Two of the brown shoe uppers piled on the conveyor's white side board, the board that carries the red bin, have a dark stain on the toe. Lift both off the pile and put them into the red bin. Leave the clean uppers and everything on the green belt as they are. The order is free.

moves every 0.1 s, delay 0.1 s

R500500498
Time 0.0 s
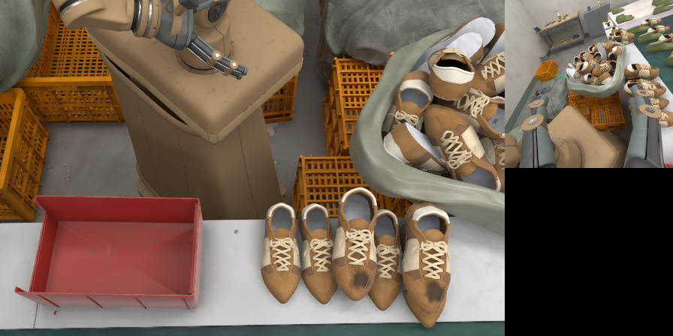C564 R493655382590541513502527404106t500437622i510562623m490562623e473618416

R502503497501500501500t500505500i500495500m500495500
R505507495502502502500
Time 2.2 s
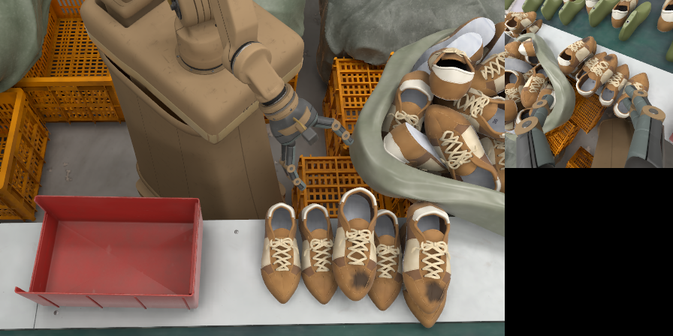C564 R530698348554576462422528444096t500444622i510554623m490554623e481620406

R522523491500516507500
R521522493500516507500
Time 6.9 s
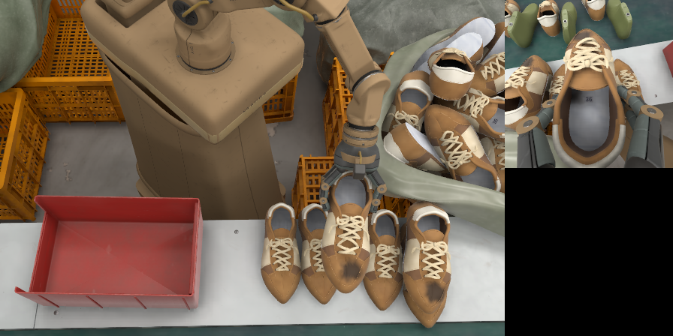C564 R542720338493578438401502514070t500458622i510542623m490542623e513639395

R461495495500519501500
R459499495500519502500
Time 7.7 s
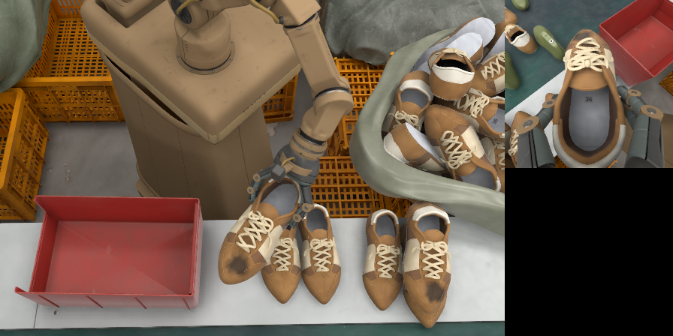C564 R507717335460577450423500563070t500458622i510542623m490542623e504635390

R459501494500519501500
R459501495499519502500
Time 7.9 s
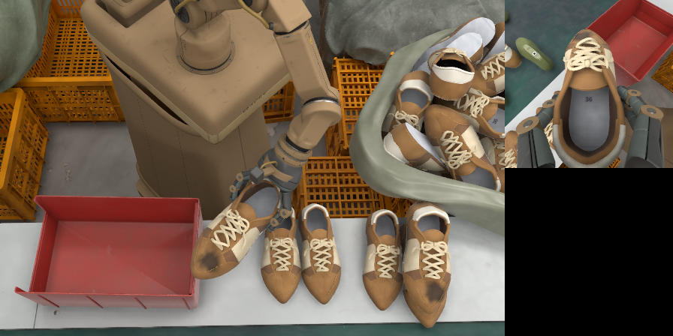C564 R498717334453577457432500573070t500458622i510542623m490542623e501635388

R459500495499518502500
R460500494500519501500
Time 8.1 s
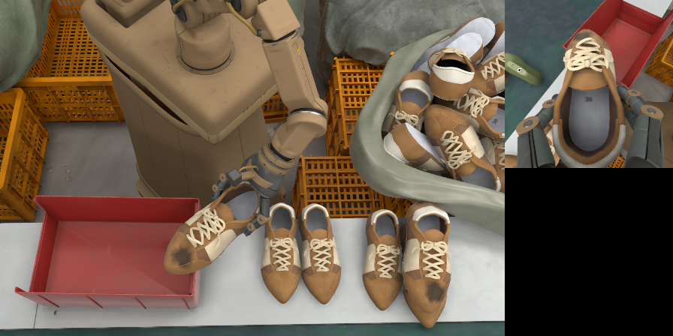C564 R489717334447576463443500582070t500458622i510542623m490542623e498635385

R459501494500519501500
R459501494499518502500
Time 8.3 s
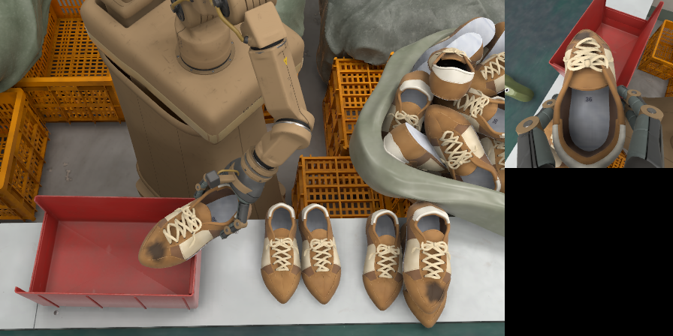C564 R480716333442576471455500589070t500458622i510542623m490542623e495636383

R459501494499518502500
R459501494500519502500
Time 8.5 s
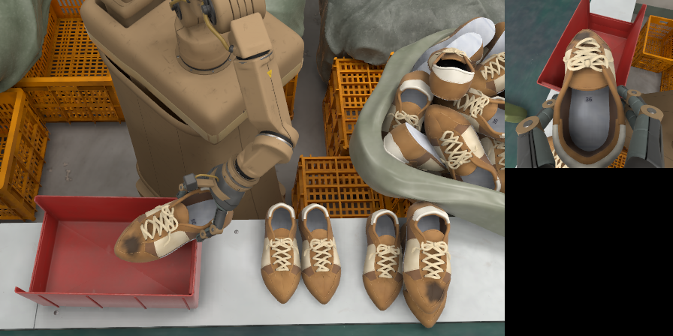C564 R471717332438576479468500595070t500458622i510542623m490542623e492637380

R459502495500519502500
R459504494499518501500
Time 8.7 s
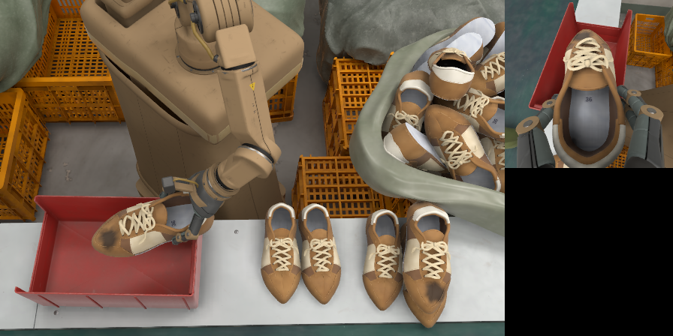C564 R462717331435575488481499598070t500458622i510542623m490542623e488639376

R460506494499518501500
R463508495500517502500
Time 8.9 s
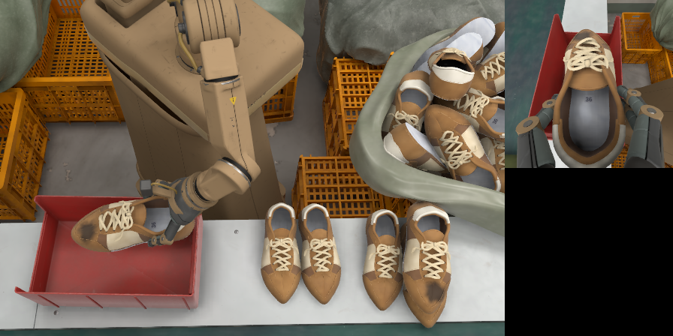C564 R453717330434575497495500600070t500458622i510542623m490542623e484642373

R469508495500514502500
R482506497500508501500
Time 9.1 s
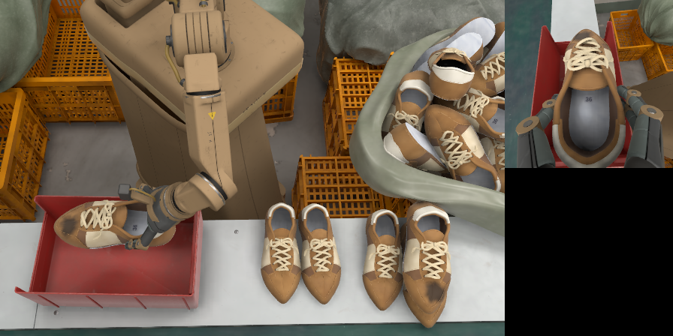C564 R445719330434575506508499600070t500458622i510542623m490542623e479646370

hold
hold
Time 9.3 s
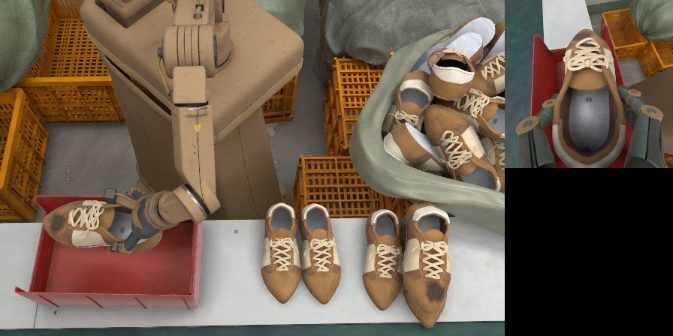C564 R440720329434574510515499599070t500458622i510542623m490542623e477649368

R500500499499500501500
R500500499
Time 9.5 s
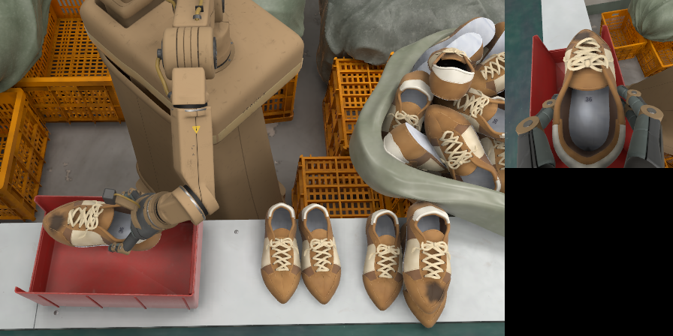C564 R440720329434574511515499599070t500458622i510542623m490542623e477650368

hold
R500502500
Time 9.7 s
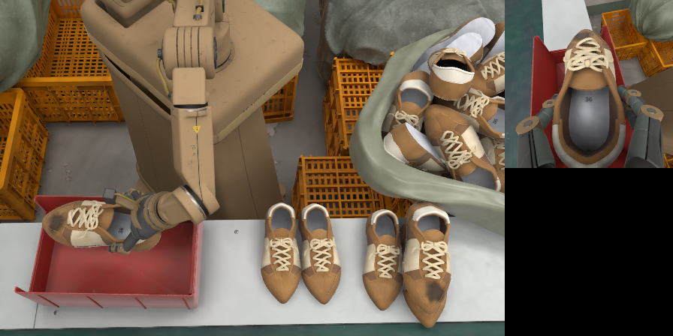C564 R440721329433574510515500599070t500458622i510542623m490542623e477650368

R499512500500501500500
R498525500501503500500
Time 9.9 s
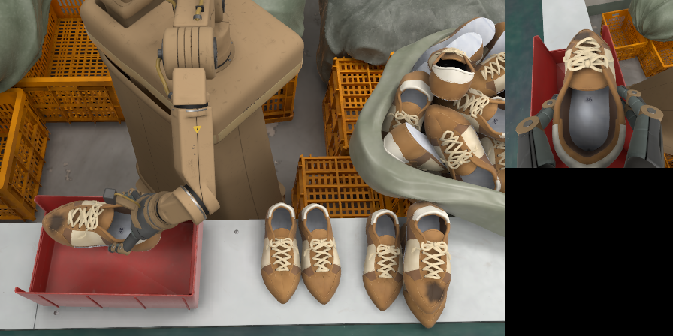C564 R440721329433574510515500599070t500458622i510542623m490542623e477650368

R498536500501504500500
R497543500500504501500
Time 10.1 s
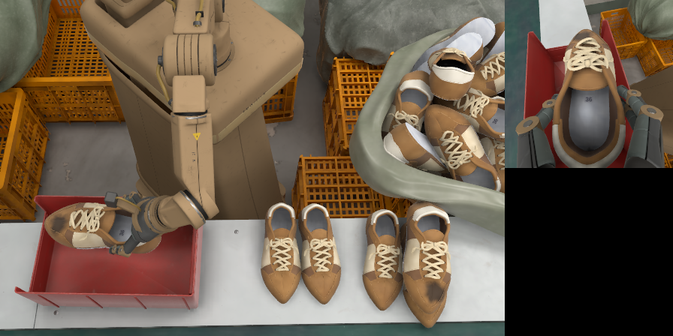C564 R440726329434574512517500598070t500458622i510542623m490542623e477654366

R497544500499504501500
R497541500500503500500
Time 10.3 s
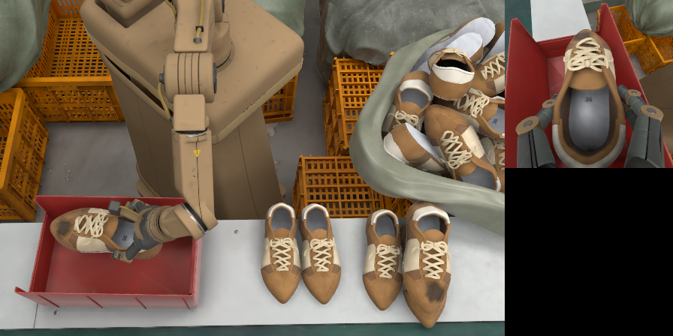C564 R439735329434573514520499598070t500458622i510542623m490542623e476661364

R498535500
R498529500
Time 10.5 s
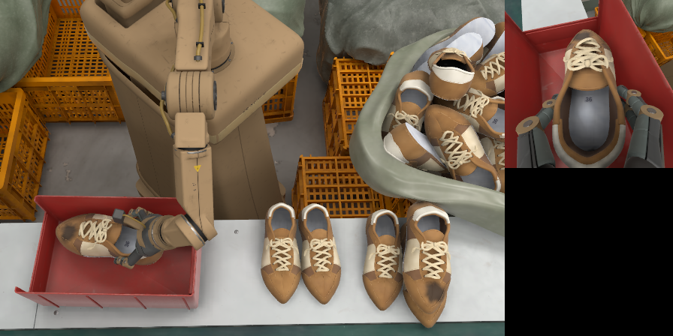C564 R438745330434573516523499597070t500458622i510542623m490542623e476670362

R498521500499500500500
R499515500
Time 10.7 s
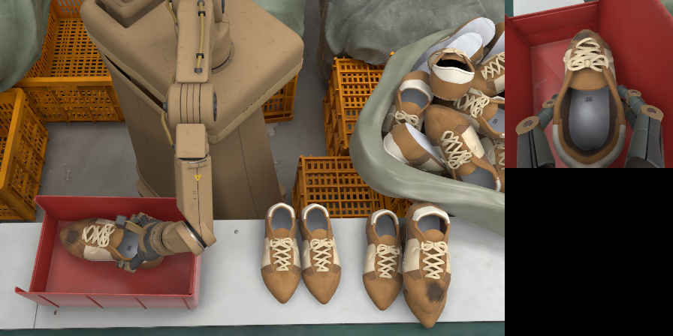C564 R438751330434573516523499597070t500458622i510542623m490542623e475676362

R500508500
hold
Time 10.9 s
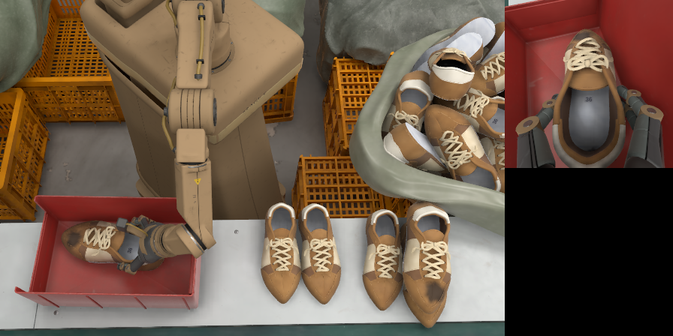C564 R437755330434573516524500597070t500458622i510542623m490542623e475680362

hold
hold
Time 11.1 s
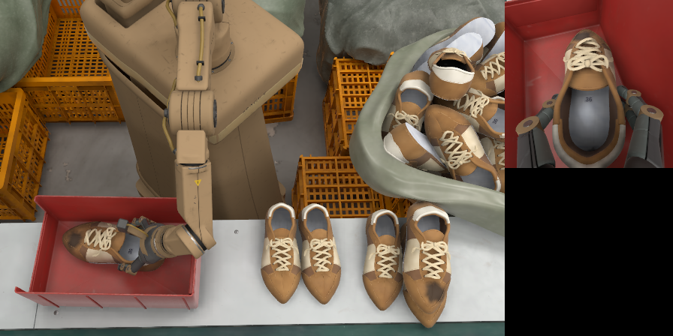C564 R437756330434573516523500597070t500458622i510542623m490542623e475680362

Rt500512500i500489500m500489500
Rt500499500i500500501m500500501
Ri500501500m500501500
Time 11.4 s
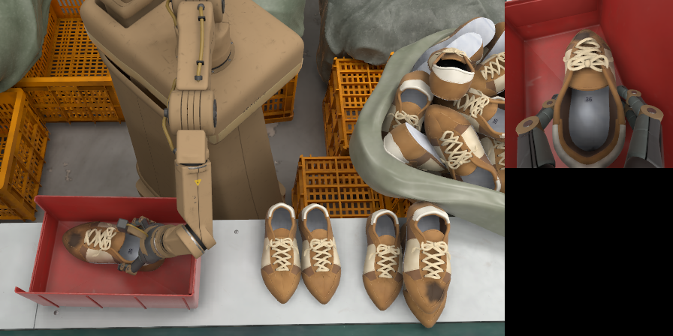C564 R437756330434573516523500597071t500457622i510543623m490542623e475680362

Rt500499500i500502500m500502500
Rt500499500i500502500m500502500
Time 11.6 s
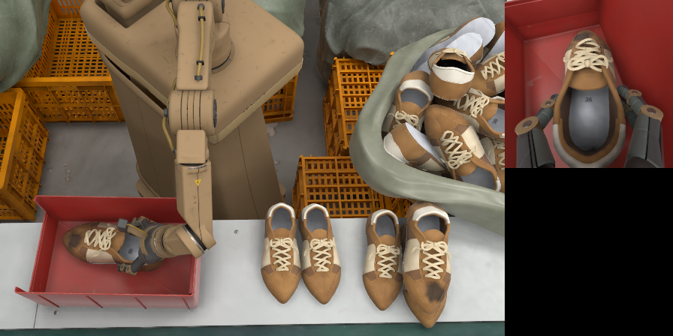C564 R437755330434573516523500597074t500456622i510544624m490544624e475680362

Rt500498500i500502500m500502500
Rt500497500i500503500m500503500
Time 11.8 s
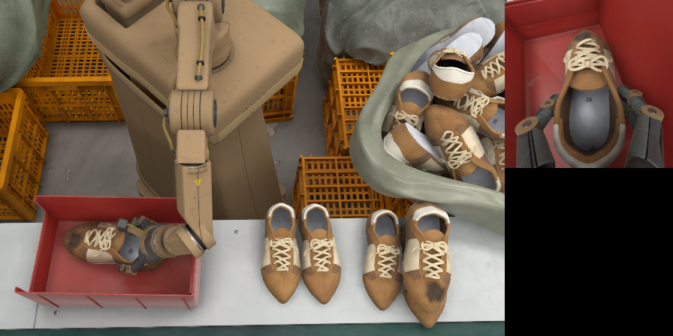C564 R437755330434573516523500597076t500455622i510545624m490545623e475680362

Rt500497500i500501500m500502500
hold
hold
